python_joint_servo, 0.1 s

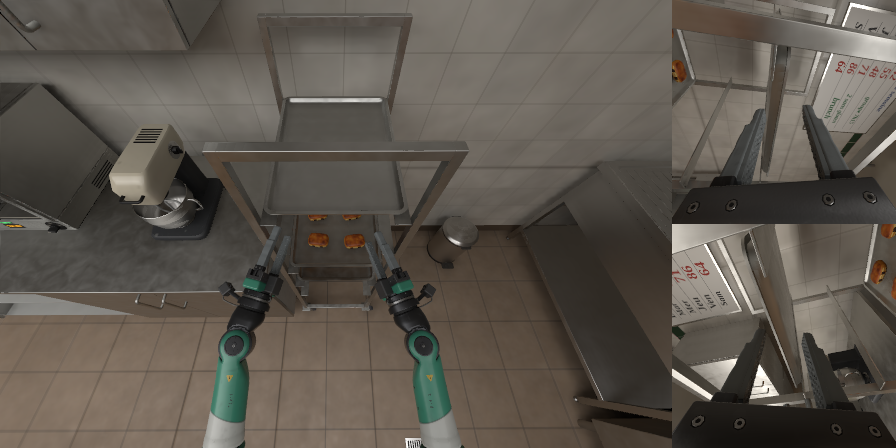R joints -5 3 92 -101 15 30, 516 -96 1295, 94 33 5, -6 32 -95, 44. L joints 0 3 95 -99 16 24, 520 134 1317, 96 -27 10, -3 25 97, 44. Torso joints 598. Base. Head 0 60. Camera 267 0 1818, 50 0 -87, 0 -100 0
right.servo_j([-0.082, 0.058, 1.612, -1.756, 0.256, 0.529])
right.gripper.move(0.044)
left.servo_j([-0.001, 0.055, 1.660, -1.730, 0.276, 0.424])
left.gripper.move(0.044)
torso.move(0.598)
base.move(0.000, 0.000, 0.000)
head.move(0.001, 1.048)

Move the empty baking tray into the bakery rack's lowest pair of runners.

right.servo_j([-0.017, 0.130, 1.623, -1.933, 0.411, 0.488])
left.servo_j([0.000, 0.128, 1.639, -1.953, 0.412, 0.486])
